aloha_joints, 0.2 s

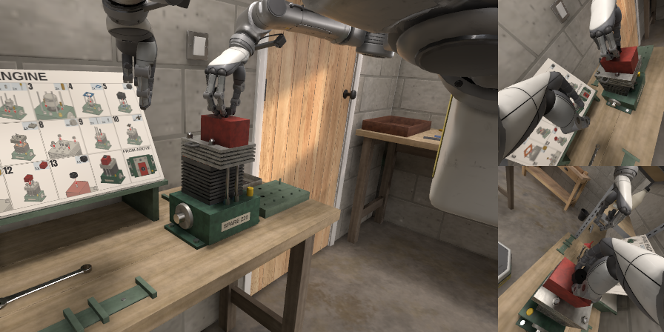R joints 84 50 -67 102 111 -61 -27, 612 -27 320, 0 0 -100, -6 100 0, 28, tips 15 28 134, 26 71 135, 7 74 135, -11 43 65. L joints 83 78 -75 129 75 -53 42, 595 194 351, 0 -1 -100, -82 58 0, 11, tips 15 -31 134, 17 -70 136, 7 -47 80, -11 -44 71. Torso joints 700. Base. Camera 42 512 422, 64 -71 -29, -73 -68 6
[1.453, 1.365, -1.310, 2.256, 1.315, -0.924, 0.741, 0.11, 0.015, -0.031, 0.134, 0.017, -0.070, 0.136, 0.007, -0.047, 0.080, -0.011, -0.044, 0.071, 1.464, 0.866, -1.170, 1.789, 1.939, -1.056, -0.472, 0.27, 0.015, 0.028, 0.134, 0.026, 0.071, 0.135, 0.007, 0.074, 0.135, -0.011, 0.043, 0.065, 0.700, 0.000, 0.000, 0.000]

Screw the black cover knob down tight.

[1.453, 1.364, -1.310, 2.255, 1.315, -0.925, 0.741, 0.11, 0.015, -0.031, 0.134, 0.017, -0.070, 0.136, 0.007, -0.047, 0.080, -0.011, -0.044, 0.071, 1.505, 0.943, -1.298, 1.972, 1.595, -0.878, 0.141, 0.12, 0.016, 0.039, 0.131, 0.024, 0.065, 0.134, 0.006, 0.068, 0.133, -0.011, 0.044, 0.062, 0.700, 0.000, 0.000, 0.000]
